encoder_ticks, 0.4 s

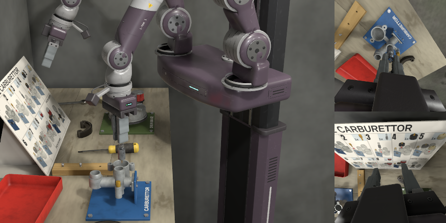R joints 20 11 18 113 1 14 -1, 461 -334 1117, 39 -14 -91, -34 -94 0, 51. L joints -10 19 32 97 0 32 -165, 424 124 1019, -1 0 -100, -9 100 0, 12. Torso joints 809. Base. Camera 935 1192 1583, -48 -79 -39, -85 52 0
2276,2168,2253,3330,2057,2209,2040,51,1934,2262,2416,3152,2050,2414,172,12,809,0,0,2048

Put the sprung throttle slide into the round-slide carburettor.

2276,2167,2253,3331,2057,2209,2040,51,1938,2286,2414,3130,2051,2413,169,8,809,0,0,2048
